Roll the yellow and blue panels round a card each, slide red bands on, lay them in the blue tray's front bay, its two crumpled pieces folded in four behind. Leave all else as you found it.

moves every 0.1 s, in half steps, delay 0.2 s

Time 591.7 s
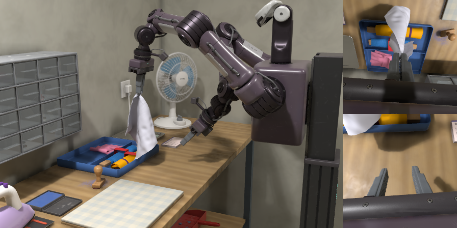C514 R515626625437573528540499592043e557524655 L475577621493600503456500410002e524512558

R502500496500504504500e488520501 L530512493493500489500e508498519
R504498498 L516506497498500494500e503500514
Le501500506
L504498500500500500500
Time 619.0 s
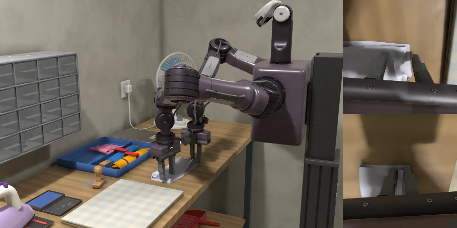C514 R527647626500600500592500460015e555540684 L498645584503600504438505422044e511548514

R517500493
R510500497
hold
hold
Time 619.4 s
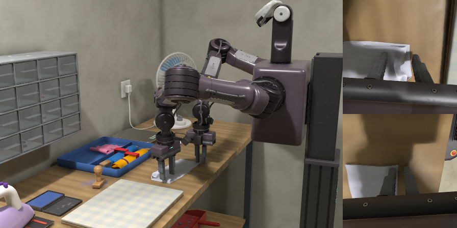C514 R532648624500600500592500460015e555541684 L498645584503600505438505422044e511548514

R504490502 L502494502500500502500
R506480503500500500505e508484501 L502492504500498504500
R511462507 L501486506501498506500
R517448513500500500513 L501480506501498510503
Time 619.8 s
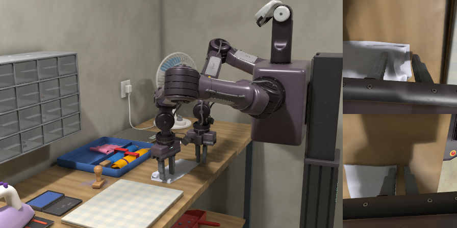C514 R532646624500600500592500460015e556539684 L498645584502600505438505422044e511548514

R523446530502496502500 L501474510501496512500
R528450550504492502520 L501470514501496516505
R532456566506488501500 L504474524504496518500
R532462574506486501508e560468545 L505480536506496518500
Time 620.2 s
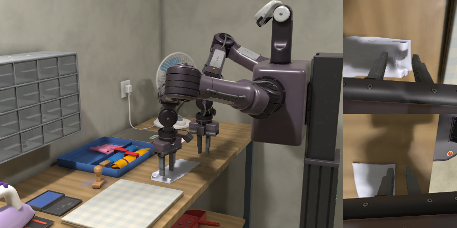C514 R536636629499600501593501462034e564532691 L498640586494600505439501420048e512546514

R532464576506486503500 L508488546508496519500e489484531
R534466575508486503508 L510496551510494519500e483488540
R535466577508486503500 L511500553512494519500e482492546
R532464576508486501508 L511502553511496517503e482492550
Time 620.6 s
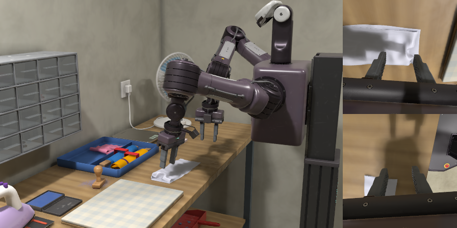C514 R542627645496600506596505472050e578525702 L499637594480597510442496418049e510543520

R534466575508486501500 L512500549509496515500
R532466574506486503505 L512500545509496513500
R530470566506488503500 L509500535507498511500
R525474554506490501500e564500517 L506500528507498509500
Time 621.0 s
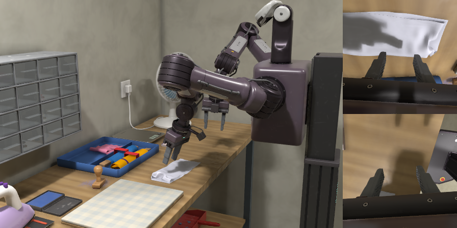C514 R549620662493599511598508483064e597524712 L501637605468593516446496416052e506542531

R517482537506494499500e545494506 L503498516505498508500e492510521
R510488519504496500500e524498504 L503498508e493518509
R505494508 Le494516501
R502498502500500500503
